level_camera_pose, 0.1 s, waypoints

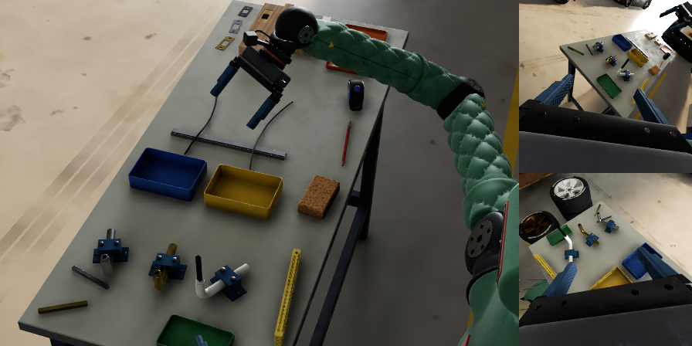R -51 1133 1424, -62 66 -43, -65 -12 75, 110. L -150 1162 815, -23 46 86, 93 -16 34, 110. Camera 1425, 0 68 73, 100 0 0
R487783606438566457435488575110 L462791454477546586593484534110

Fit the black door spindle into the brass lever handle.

R486785600438566457435488575110 L463791454477546586593484534110
